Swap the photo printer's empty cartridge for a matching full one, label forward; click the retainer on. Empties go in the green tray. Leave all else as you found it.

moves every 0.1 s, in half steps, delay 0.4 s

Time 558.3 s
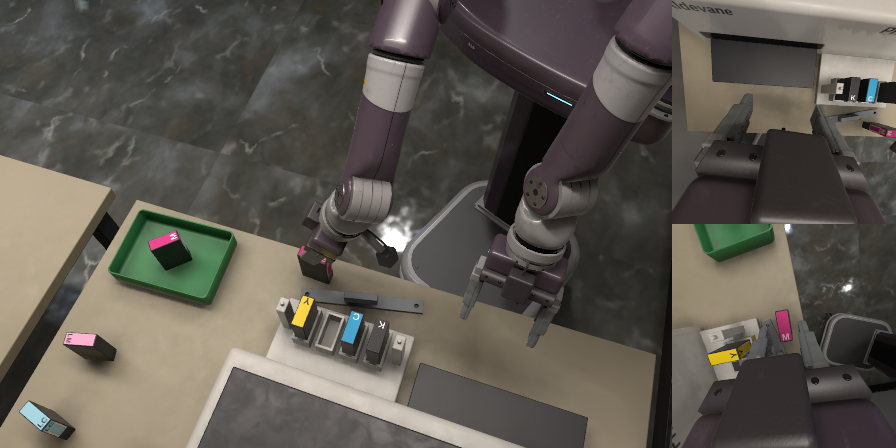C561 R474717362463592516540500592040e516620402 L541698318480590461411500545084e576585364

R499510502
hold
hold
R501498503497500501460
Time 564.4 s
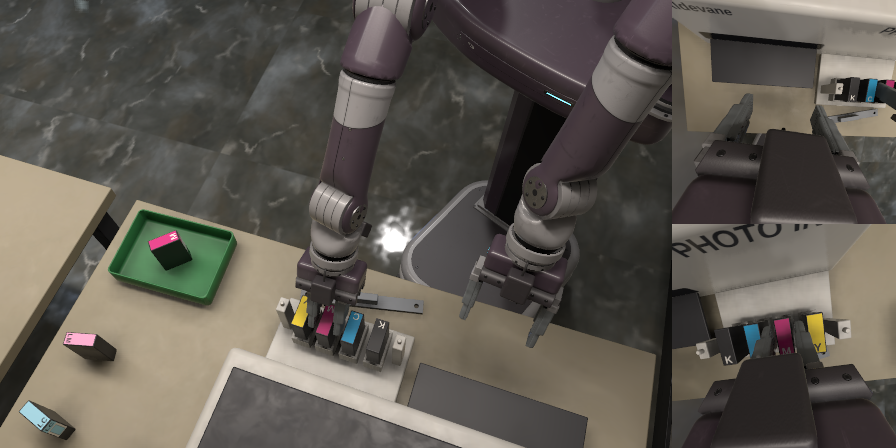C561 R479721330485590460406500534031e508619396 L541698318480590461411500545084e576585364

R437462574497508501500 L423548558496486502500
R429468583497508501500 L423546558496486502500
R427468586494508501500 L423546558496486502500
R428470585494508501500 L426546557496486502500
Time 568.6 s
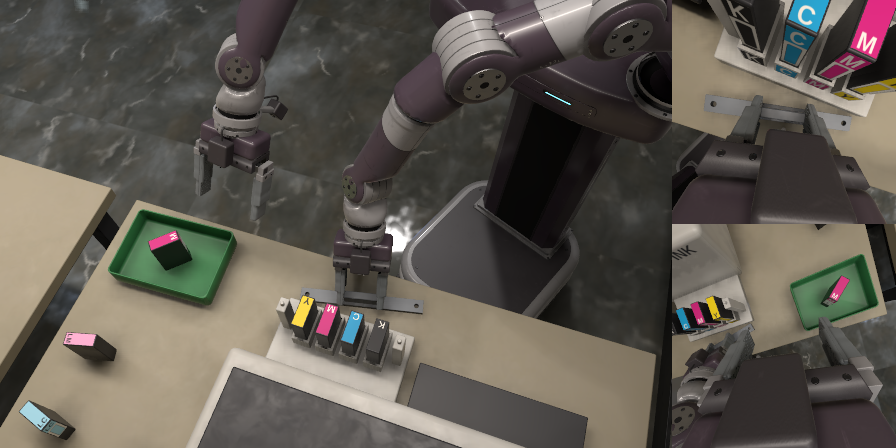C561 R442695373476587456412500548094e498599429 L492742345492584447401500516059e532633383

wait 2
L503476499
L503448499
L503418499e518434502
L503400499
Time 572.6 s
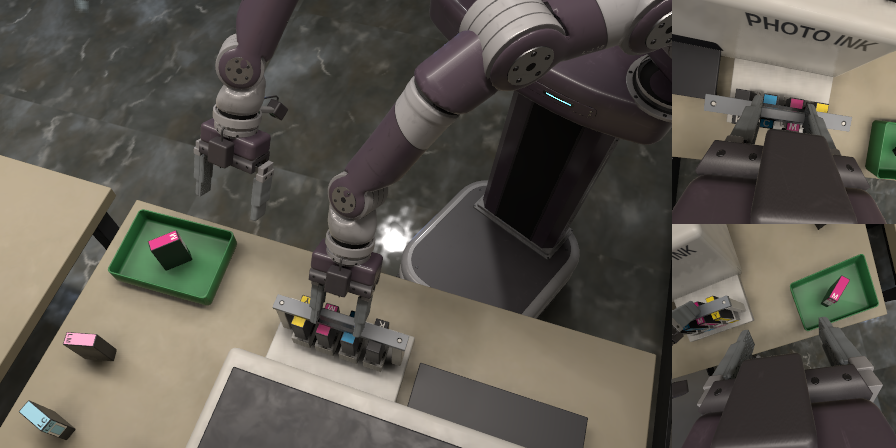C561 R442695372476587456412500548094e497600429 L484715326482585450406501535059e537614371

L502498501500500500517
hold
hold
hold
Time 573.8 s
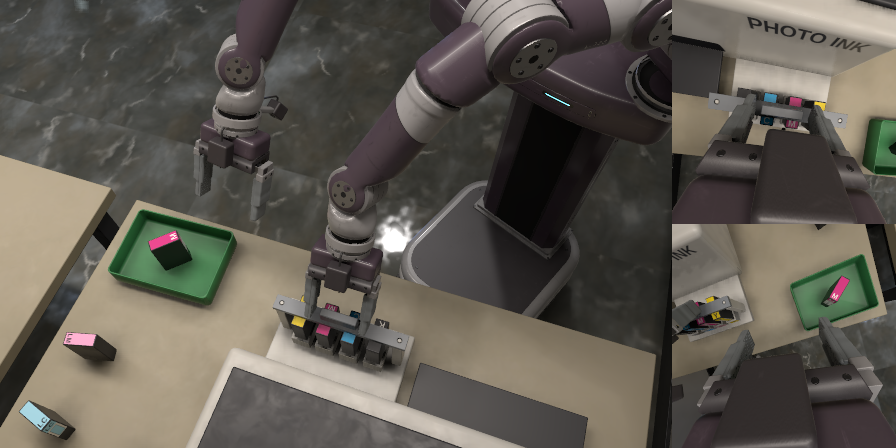C561 R442695372476587456412500548094e498599429 L484712327482585451406501535081e538611372

L563468561508498495500
L553474547507500497500
L538482533
L522492518
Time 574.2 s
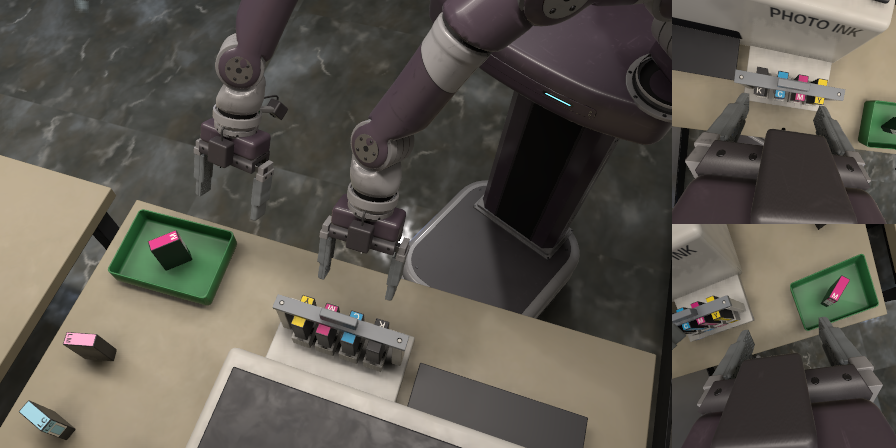C561 R442695373476587456412500548094e498599429 L494700339482587453407500536094e546596378

L510498506
hold
hold
hold
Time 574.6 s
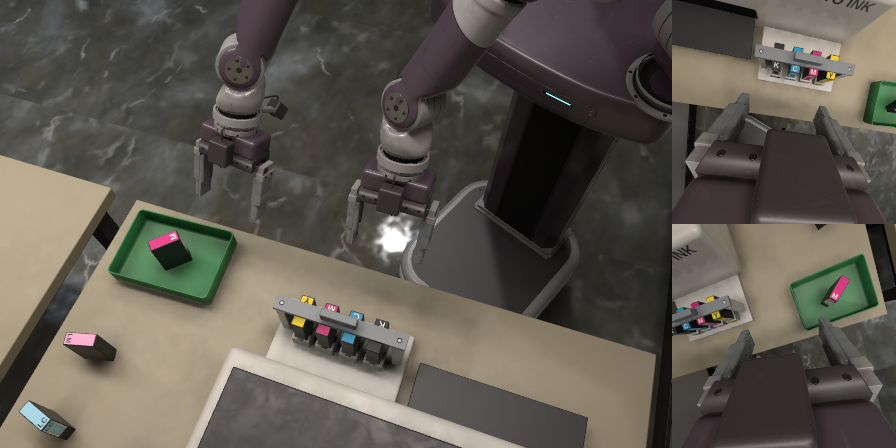C561 R442695373476587456412500548094e498599429 L504694349483588457407500536094e552587383

hold
hold
L503500502
hold
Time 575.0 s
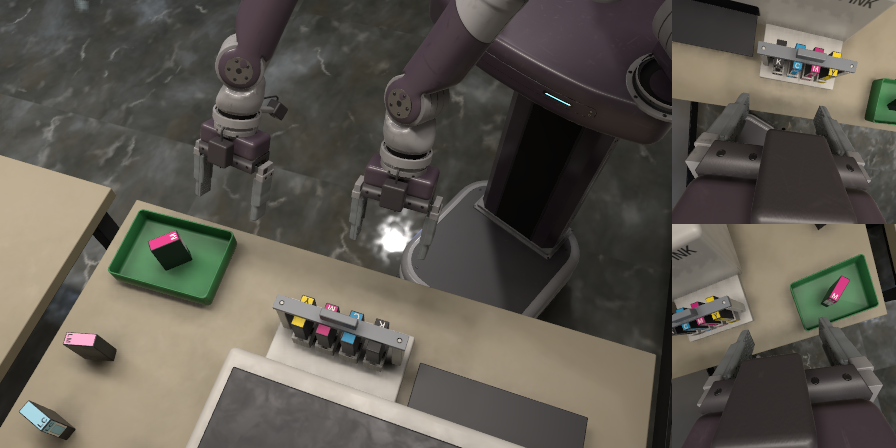C561 R442695373476587456412500548094e498599429 L504694349484589457406500535094e553586384

hold
hold
hold
hold
hold
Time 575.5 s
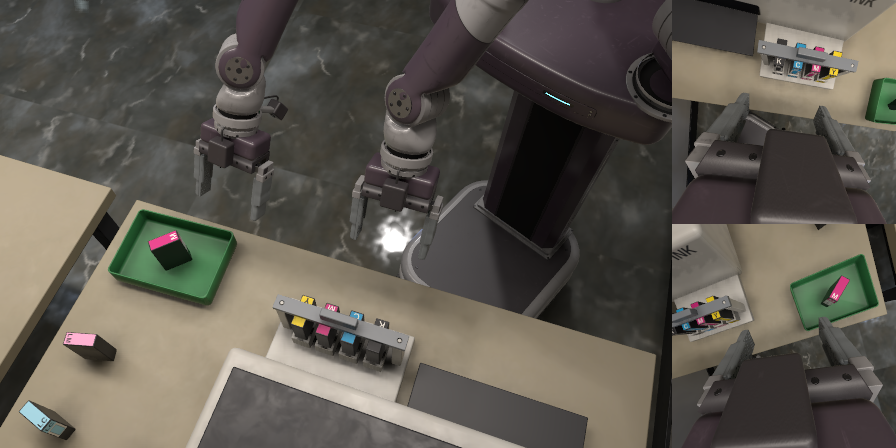C561 R442695373476587456412500548094e498599429 L505694350484589457406500535094e553586384

hold
hold
hold
hold
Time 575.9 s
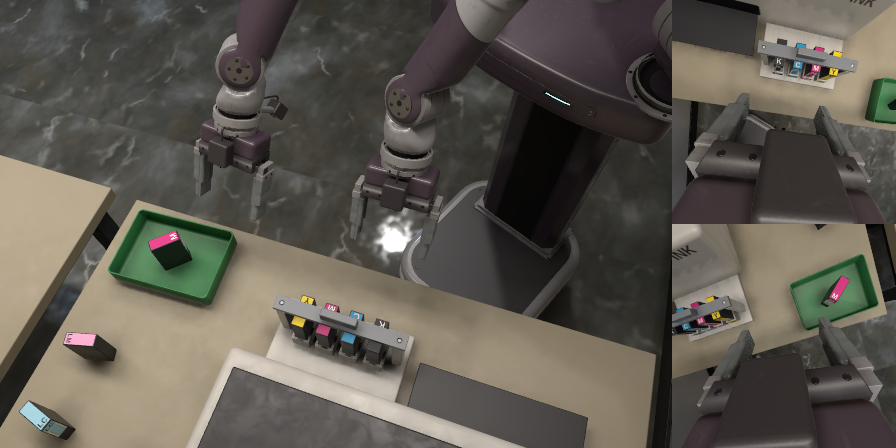C561 R442695373476587456412500548094e498599429 L505694350484589457406500535094e553586384

hold
hold
hold
hold
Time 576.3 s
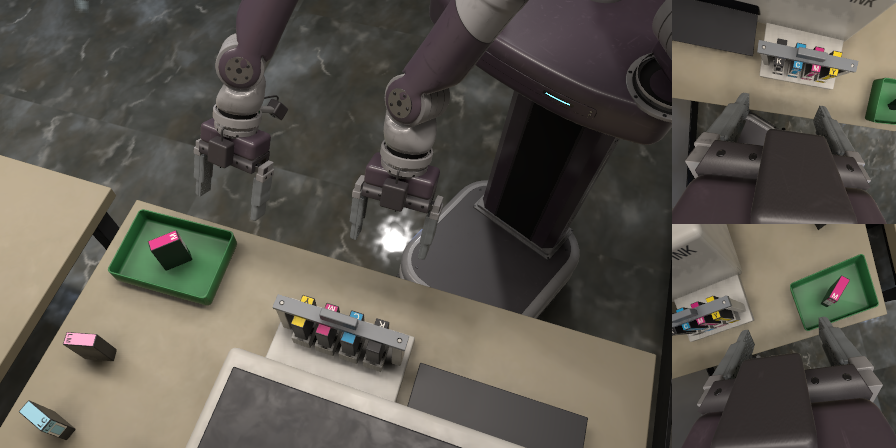C561 R442695373476587456412500548094e498599429 L505694350484589457406500535094e553586384

done
